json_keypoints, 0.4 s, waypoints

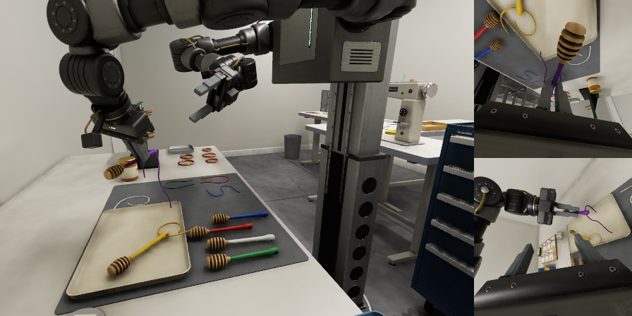R 461 120 287, 76 54 -37, 9 -65 -75, 80. L 601 140 180, -25 -50 -83, 77 -62 15, 9. Base. Camera 550 745 332, -28 -92 -28, -96 29 -1
{"right": {"points": [369.8, 56.1, 331.9, 456.1, 153.1, 324.8, 465.5, 87.4, 249.5]}, "left": {"points": [630.6, 200.1, 279.6, 612.1, 130.7, 182.4, 590.1, 148.5, 178.1]}, "base": [0.0, 0.0, 0.000]}

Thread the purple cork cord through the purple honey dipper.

{"right": {"points": [370.9, 48.4, 336.8, 455.7, 146.9, 330.8, 466.6, 81.7, 255.3]}, "left": {"points": [622.4, 202.1, 216.1, 624.1, 143.8, 110.8, 606.4, 152.6, 107.5]}, "base": [-0.1, 0.0, 0.000]}
